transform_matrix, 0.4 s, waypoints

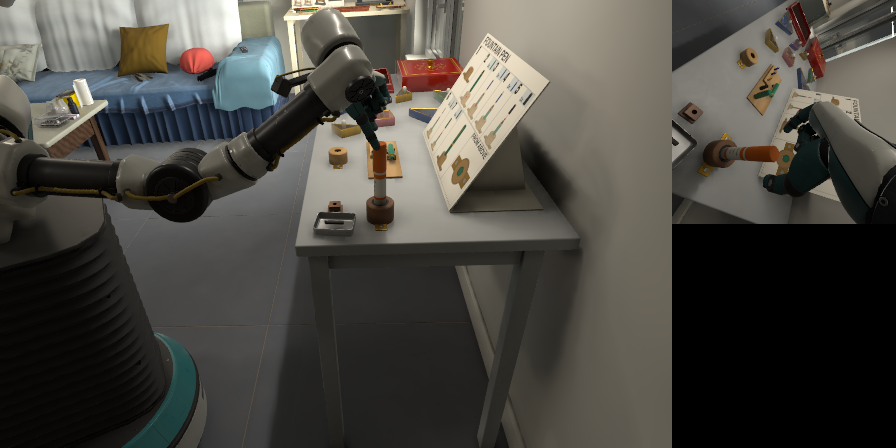R 722 -341 188, 35 -18 -92, 48 88 2, 45, tips 16 6 124, 15 88 125, 6 43 71, -10 40 61, -22 39 56. Base. Camera 330 -1005 506, 34 76 -56, 89 -45 -6
matrix: -0.803 0.480 0.354 0.722 0.447 0.877 -0.177 -0.341 -0.395 0.016 -0.919 0.188; gripper: 0.045; thumb: 0.016 0.006 0.124; index: 0.015 0.088 0.125; middle: 0.006 0.043 0.071; ring: -0.010 0.040 0.061; little: -0.022 0.039 0.056
base: 0.000 0.000 0.000

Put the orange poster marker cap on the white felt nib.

matrix: -0.804 0.480 0.352 0.691 0.446 0.877 -0.176 -0.325 -0.394 0.016 -0.919 0.239; gripper: 0.047; thumb: 0.016 0.004 0.124; index: 0.015 0.089 0.125; middle: 0.007 0.043 0.074; ring: -0.010 0.040 0.063; little: -0.021 0.039 0.058
